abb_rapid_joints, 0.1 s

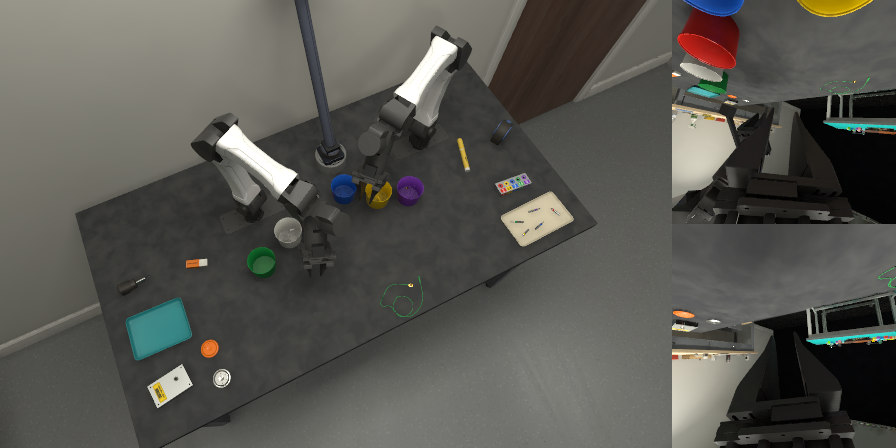R joints 30 -12 122 39 126 35, 361 -219 924, 66 -30 -69, 32 94 -11, 25. L joints 64 -13 119 29 101 10, 239 -5 953, 48 -54 -69, 75 66 1, 26. Camera 704 -323 2033, -37 18 -91, 44 90 0
T_ROB_R: MoveAbsJ [29.8,-12.5,122.3,38.9,125.8,35.4], vmax, fine, tool0;
T_ROB_R: g_MoveTo 25.0;
T_ROB_L: MoveAbsJ [63.6,-13.4,118.7,29.4,100.9,9.9], vmax, fine, tool0;
T_ROB_L: g_MoveTo 25.7;

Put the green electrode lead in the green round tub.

T_ROB_R: MoveAbsJ [35.3,-4.1,116.7,38.7,128.2,39.9], vmax, fine, tool0;
T_ROB_R: g_MoveTo 25.3;
T_ROB_L: MoveAbsJ [57.3,-20.6,123.4,31.6,98.0,7.3], vmax, fine, tool0;
